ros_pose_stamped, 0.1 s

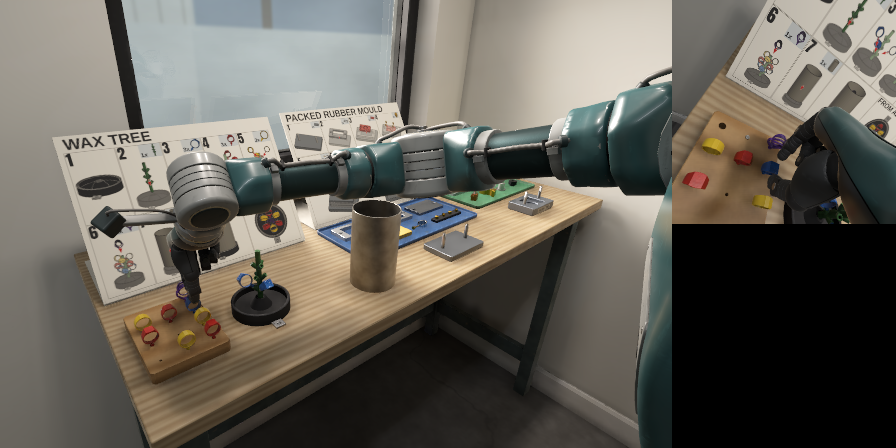R 632 24 67, 2 -1 -100, 92 -38 3, 9, tips 15 29 124, 15 64 126, 6 43 74, -10 40 66, -22 39 59. Camera 142 304 414, 55 -73 -41, -79 -61 2
pose: {position: {x: 0.6320, y: 0.0241, z: 0.0665}, orientation: {x: 0.832, y: 0.555, z: 0.007, w: 0.010}}
gripper: {position: 0.0091}
thumb: {thumb_x: 0.0149, thumb_y: 0.0294, thumb_z: 0.1239}
index: {index_x: 0.0152, index_y: 0.0640, index_z: 0.1257}
middle: {middle_x: 0.0063, middle_y: 0.0431, middle_z: 0.0737}
ring: {ring_x: -0.0099, ring_y: 0.0399, ring_z: 0.0660}
little: {little_x: -0.0216, little_y: 0.0391, little_z: 0.0592}

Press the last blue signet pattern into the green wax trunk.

pose: {position: {x: 0.6331, y: 0.0232, z: 0.0529}, orientation: {x: 0.834, y: 0.551, z: 0.007, w: 0.009}}
gripper: {position: 0.0094}
thumb: {thumb_x: 0.0148, thumb_y: 0.0295, thumb_z: 0.1239}
index: {index_x: 0.0153, index_y: 0.0639, index_z: 0.1259}
middle: {middle_x: 0.0066, middle_y: 0.0433, middle_z: 0.0733}
ring: {ring_x: -0.0100, ring_y: 0.0399, ring_z: 0.0656}
little: {little_x: -0.0211, little_y: 0.0393, little_z: 0.0584}
